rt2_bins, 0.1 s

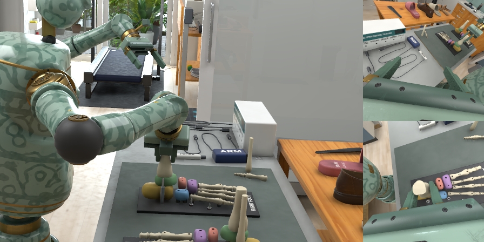R 372 -255 137, 17 58 -79, 95 -30 -2, 29. L 461 285 278, 37 -73 -57, -86 -51 9, 110. Base. Camera -12 -1537 635, 30 91 -28, 95 -30 6

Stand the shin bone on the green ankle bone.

0 128 129 128 127 127 128 165 128 128 128 128 128 128 0 128 128 128
